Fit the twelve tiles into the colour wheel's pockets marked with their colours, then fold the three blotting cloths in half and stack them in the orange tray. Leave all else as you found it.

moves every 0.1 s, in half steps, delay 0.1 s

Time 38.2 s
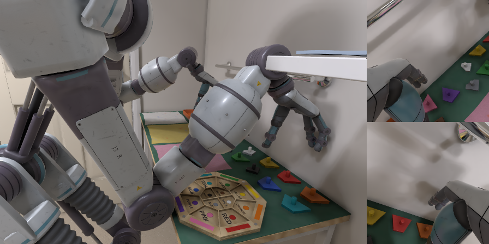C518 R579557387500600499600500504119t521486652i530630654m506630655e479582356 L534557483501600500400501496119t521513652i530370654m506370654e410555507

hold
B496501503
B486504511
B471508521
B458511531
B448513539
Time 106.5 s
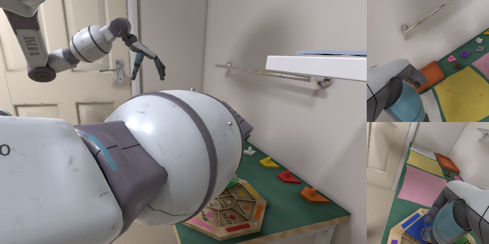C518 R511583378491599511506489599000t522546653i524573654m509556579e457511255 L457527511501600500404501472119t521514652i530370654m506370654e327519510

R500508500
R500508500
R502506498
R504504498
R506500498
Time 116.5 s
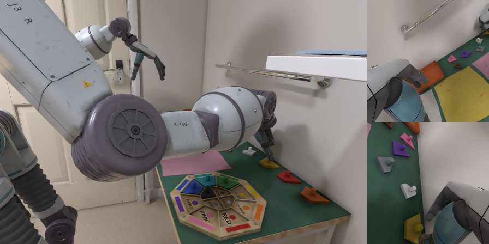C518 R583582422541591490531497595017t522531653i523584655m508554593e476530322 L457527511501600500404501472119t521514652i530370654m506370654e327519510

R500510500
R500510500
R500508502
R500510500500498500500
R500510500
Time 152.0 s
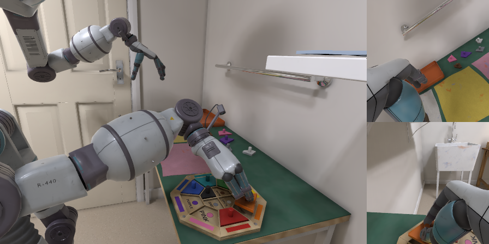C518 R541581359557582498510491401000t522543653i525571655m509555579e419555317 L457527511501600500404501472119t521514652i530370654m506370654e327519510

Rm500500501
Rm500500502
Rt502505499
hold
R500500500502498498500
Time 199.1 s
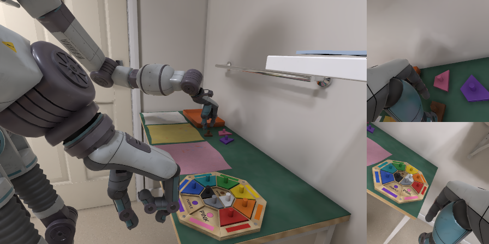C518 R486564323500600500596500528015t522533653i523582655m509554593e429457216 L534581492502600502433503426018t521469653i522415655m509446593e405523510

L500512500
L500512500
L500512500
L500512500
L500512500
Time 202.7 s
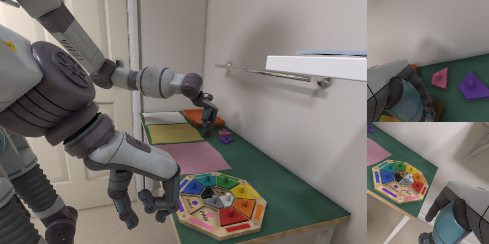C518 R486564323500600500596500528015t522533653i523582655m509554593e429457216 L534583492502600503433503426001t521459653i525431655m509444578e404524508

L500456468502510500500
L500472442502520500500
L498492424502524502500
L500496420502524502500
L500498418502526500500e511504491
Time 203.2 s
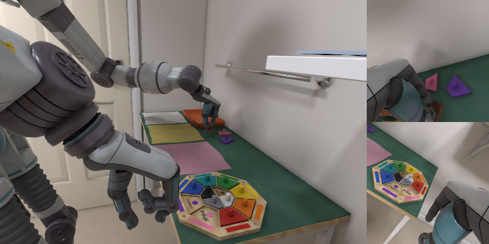C518 R486564323500600500596500528015t522533653i523582655m509554593e428458216 L534575479502600504424504436001t521459653i525431655m509444578e405523509

L498500418502526500500e512502493
L498500420502526502500
L498500418502526502500
L498500418502526500500
L498500418500526500500t503488497
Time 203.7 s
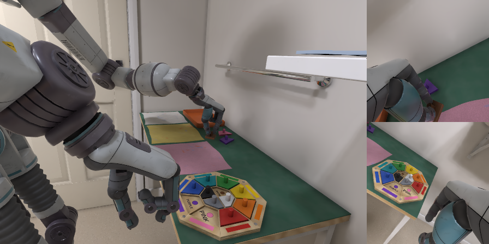C518 R486564323500600500596500528015t522533653i523582655m509554593e429457216 L534575457503600506411505456001t521459653i525431655m509444578e409525506

L498500418500526502500e521502484
L500500420502526502500e525500486
L500500420502526500500e525502482
L498502418500526502500e522506478
L498498420502526502500e524504478
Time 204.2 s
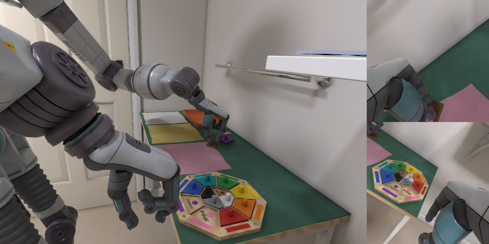C518 R486564323500600500596500528015t522533653i523582655m509554593e429457216 L533576436504600508403505478001t521459653i524431655m509444578e414526501

L498498420502526500500e526502478
L498500418502526500500
L498500420500526502500
L498500418500526502500
L500498420502526500500e530498474
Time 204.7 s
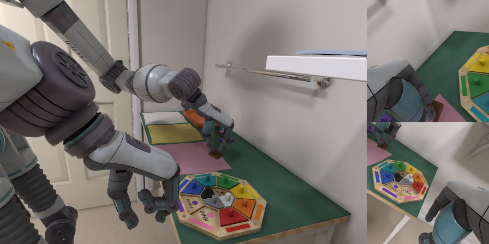C518 R486564322500600500596500528015t522533653i523582655m509554593e429457216 L533575414505599509400504502001t521459653i524431655m509444578e422527494

L498500418502526500500e534496473
L498498420500526502500
L498502418500526502500
L500498420502526500500
L498500418502526500500
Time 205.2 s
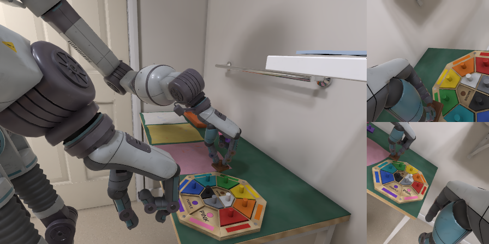C518 R486564323500600500596500528015t522533653i523582655m509554593e429457216 L532575392506599510404503526001t521459653i524431655m509444578e430527486

L498500422502524500500e535492465
L499512436500520502500
L499522456500516502500
L498528476
L500520494
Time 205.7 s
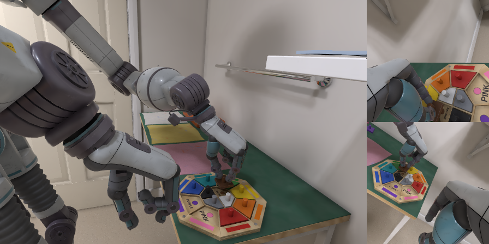C518 R486564322500600500596500528015t522533653i523582655m509554593e428458216 L532578376507599512410502544001t521459653i524431655m509444578e438526477

L498512500
hold
L500500500
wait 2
L498504500
L496506500500502500500
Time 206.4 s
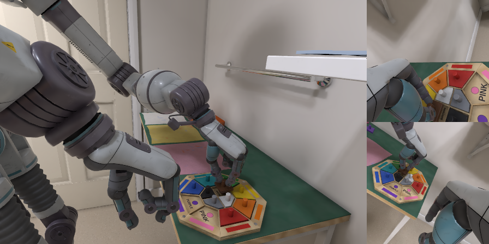C518 R486564322500600500596500528015t522533653i523582655m509554593e428458216 L532580376507599511410502544001t521459653i524431655m509444578e437527476

L494506500
L494504500500502500500
L496506500500502500500
L500508500
L500508500
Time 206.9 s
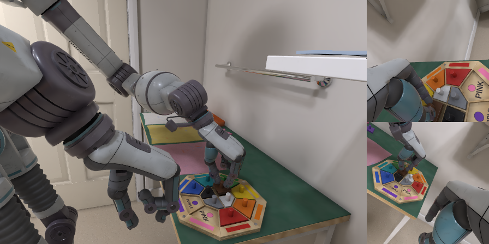C518 R486564323500600500596500528015t522533653i523582655m509554593e428458216 L531582376508599511411502545001t521459653i524431655m509444578e436527477

L500508500
L500504498
L498500496
L498500494
L498502494
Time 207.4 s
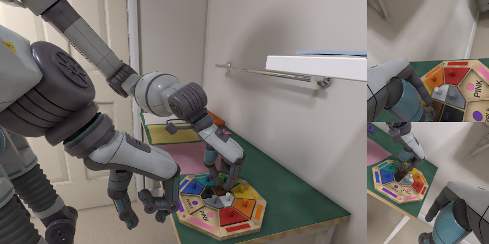C518 R486564323500600500596500528015t522533653i523582655m509554593e428458216 L531583375508599511411502545001t521459653i524431655m509444578e436528476

L500502500496500502500
L502502504492500505500
L502504504490500505500
L502506504490500505500t504489497
L502506506490500505500
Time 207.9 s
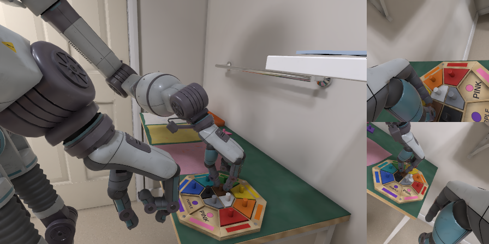C518 R486564323500600500596500528015t522533653i523582655m509554593e428458216 L531584375505600507411502545001t521459653i524431655m509444578e435528477

L504506506490500505500
hold
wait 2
Lt502491498i501508497
Lt501497499i501503499
Lt500501500i500499500
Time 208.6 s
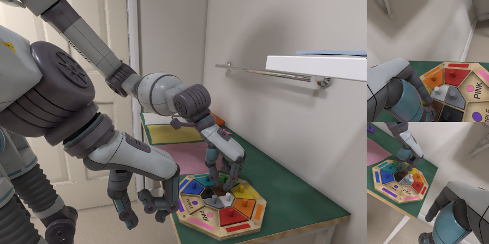C518 R486564323500600500596500528015t522533653i523582655m509554593e428458216 L531585376502600501411502545002t522459653i525431655m509444578e434528478

hold
hold
Lt501501500i500499500
Lt500503500i499497500
Lt500507500i498490500m500502503
Lt500507500i499489500m500501505
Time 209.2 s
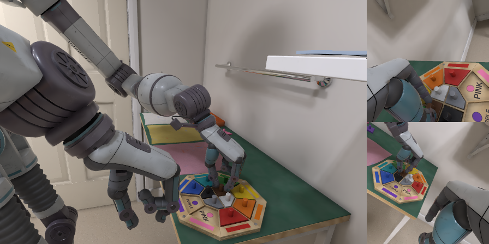C518 R486564323500600500596500528015t522533653i523582655m509554593e428458216 L531585376502600501411502545006t522463653i524428655m509444578e434528478

Lt500504500i499493500m500501510
Lt500499500
Lm500500504
Lt500497500m500500503
Lm500501504
Lm500500503
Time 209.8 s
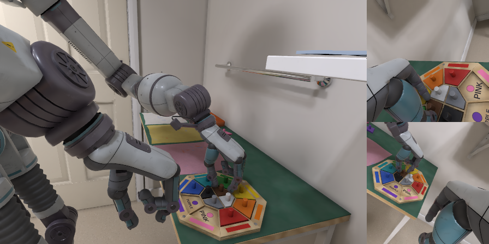C518 R486564323500600500596500528015t522533653i523582655m509554593e428458216 L531585376502600501411502545013t522466653i523419655m509446588e434528478

Lm499500503
hold
hold
L500492500
L500480500
L500462502e511486513
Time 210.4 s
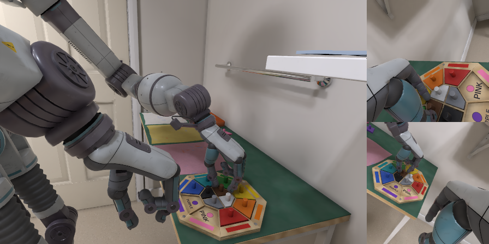C518 R486564323500600500596500528015t522533653i523582655m509554593e428458216 L531585376502600501411502545012t522465653i523419655m508446593e434528478

L501450510
L505458536500496500500
L509478564502492500500t500501500i500499500
L512494579502492500500t500504500i500496500
L514498583502492500500
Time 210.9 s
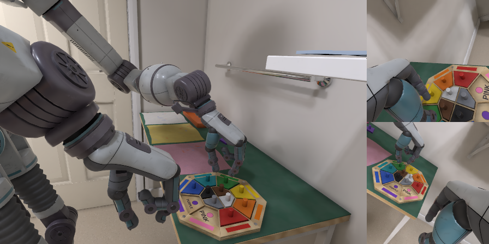C518 R486564322500600500596500528015t522533653i523582655m509554593e429457216 L532575383503600502410502543012t522465653i523419655m508446593e435524485

L514502583502490500500e480482548
L512502583502490500500
L512500583502490498500
L512502581504490498500
L512502581504492498500
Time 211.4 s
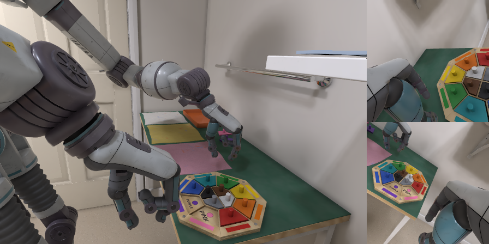C518 R486564322500600500596500528015t522533653i523582655m509554593e429457216 L535575405503600503406502535018t521469653i523415655m508446593e429520497

L514500583502492500500
L512502583502490500500e481480538
L512502581504490498500e483480535
L512502583504490498500
L514502581502490500500
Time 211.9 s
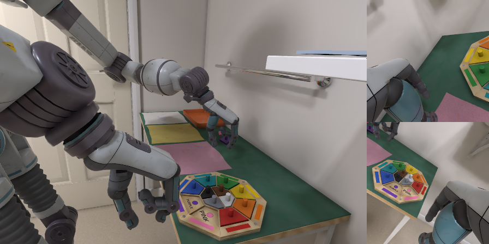C518 R486564323500600500596500528015t522533653i523582655m509554593e429457216 L539575427504600506404502527018t521469653i523415655m508446593e423516506

L514500583502490500500
L512500583502492498500
L512502581504492498500
L512502581504490498500e486480525
L514502581502490498500
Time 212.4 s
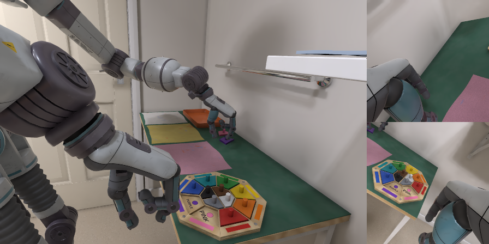C518 R486564323500600500596500528015t522533653i523582655m509554593e429457216 L542576449505600509402503519018t521469653i523415655m508446593e418512514

L512500583502490498500
L510504581502492500500
L512502581504492500500
L514500583504490498500
L514502581502490498500
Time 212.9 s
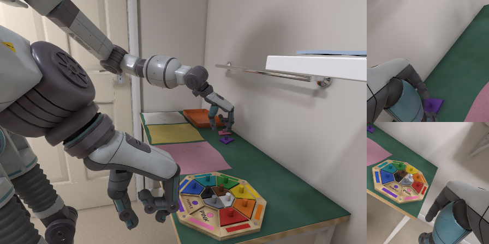C518 R486564323500600500596500528015t522533653i523582655m509554593e428458216 L546576471505599511401504510018t521469653i523415655m508446593e414507519

L516504581502492498500e497484516
L522504579502492498500e505482512
L529510566
L536510549502498500500
L529512532
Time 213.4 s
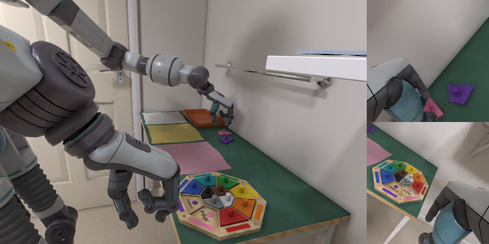C518 R486564323500600500596500528015t522533653i523582655m509554593e428458216 L551577492505599512400505503018t521469653i523415655m508446593e414504522

L519506519
L509500509
hold
hold
hold
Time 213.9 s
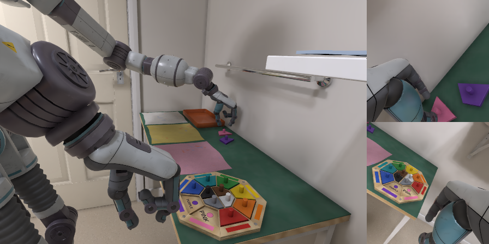C518 R486564323500600500596500528015t522533653i523582655m509554593e428458216 L556579497505599513400504503018t521469653i523415655m508446593e418503521

hold
L500504500
L500506500
L500508500
L500510500
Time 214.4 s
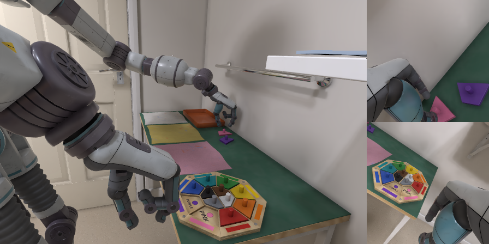C518 R486564323500600500596500528015t522533653i523582655m509554593e428458216 L556580497505599513400505503018t521469653i523415655m508446593e418504521

L500512500
L500512500
L502512500500500498500
L500512500
L500512502
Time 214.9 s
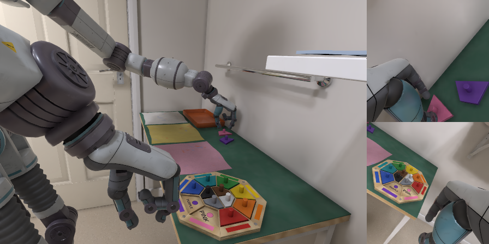C518 R486564323500600500596500528015t522533653i523582655m509554593e428458216 L556583497506599513400505503018t521469653i523415655m508446593e418505520

L500510502
L500512500
L498512500
L500510500
L500506502
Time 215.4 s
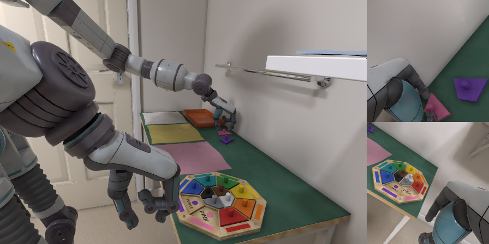C518 R486564322500600500596500528015t522533653i523582655m509554593e428458216 L556586497506599513400505503018t521469653i523415655m508446593e418506519

L500504500
hold
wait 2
Lt500497500i500503500
Lt500494500i500506500
Lt500494500i500506500
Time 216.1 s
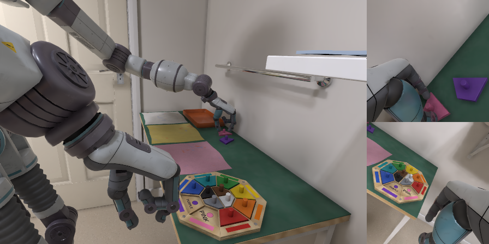C518 R486564323500600500596500528015t522533653i523582655m509554593e428458216 L556586497506599513400505503016t522467653i523417655m508446593e418506518

Lt500495500i501507500
Lt500496500i501507500
Lt500496500i501507500
Lt500496500i501507500
Lt500496500i501507500
